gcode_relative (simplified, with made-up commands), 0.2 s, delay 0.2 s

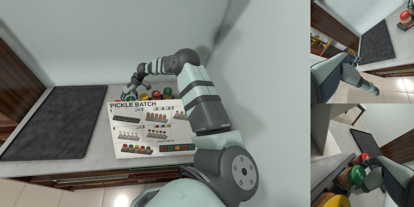R 591 -242 118, 0 1 -100, 31 95 1, 66, tips 12 0 104, 20 79 105, 5 79 105, -8 34 55. L 380 228 321, 0 0 -100, -100 0 0, 81, tips 13 10 103, 18 -89 104, 3 -89 105, -11 -90 102. Base. Head -39 49. Camera 116 -49 642, 51 -41 -75, -63 -78 0

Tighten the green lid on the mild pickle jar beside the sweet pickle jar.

T1 G91 G1 X-0.5 Y0.2 Z0.0 A0.0 B0.0 C0.0 S63.2
T1 M100 (thumb) 0.0 2.3 0.0
T1 M100 (index) 0.0 -3.2 0.0
T1 M100 (middle) 0.0 -2.2 0.0
